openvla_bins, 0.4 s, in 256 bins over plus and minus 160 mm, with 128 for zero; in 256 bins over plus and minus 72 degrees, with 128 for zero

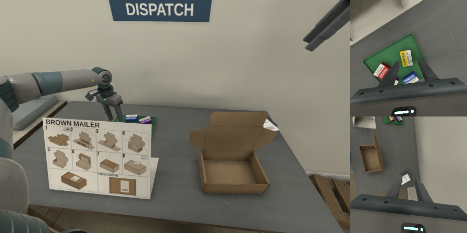R 442 -243 480, -21 50 84, 34 -77 55, 44. L -329 20 820, 0 77 64, -91 -26 32, 66. Base. Head 20 39. Camera 621, 0 -77 -63

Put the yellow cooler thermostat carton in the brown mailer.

128 128 128 128 128 128 87 134 163 151 128 126 126 132 128 128 128 128 128
